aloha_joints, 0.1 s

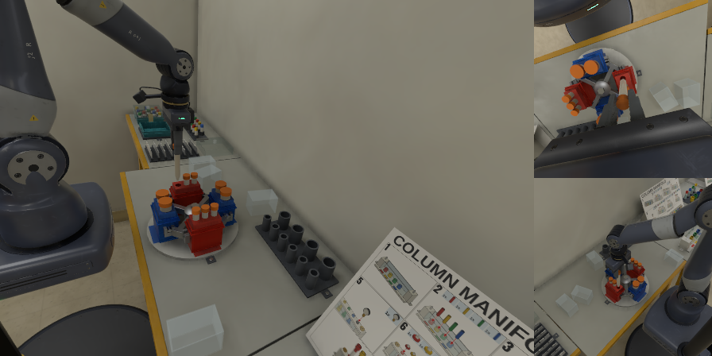R joints -19 13 109 0 59 19, 361 107 1031, -1 0 -100, 0 100 0, 20. Torso joints 540. Base. Camera 195 -583 1363, 50 70 -50, 85 -50 15
[-0.340, 0.221, 1.905, 0.004, 1.024, 0.340, 0.18, 0.540, 0.000, 0.000, 0.000]

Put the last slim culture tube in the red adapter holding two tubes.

[-0.339, 0.233, 1.918, 0.003, 0.996, 0.339, 0.13, 0.540, 0.000, 0.000, 0.000]
